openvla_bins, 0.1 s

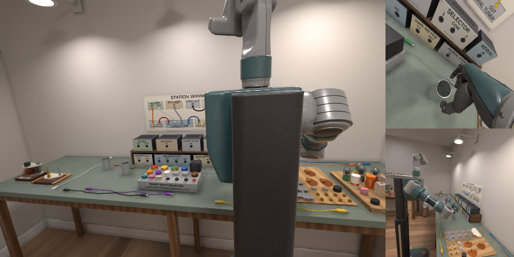R 211 208 1024, 8 97 22, 20 -23 95, 45, tips 13 5 121, 15 88 123, 6 43 74, -10 40 66, -21 39 59. Base. Camera 529, -6 -98 -21

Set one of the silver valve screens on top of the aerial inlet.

129 135 129 128 128 128 120 128 128 128 128 128 128 128 128 128 128 128 128 128 128 128 128 128 128
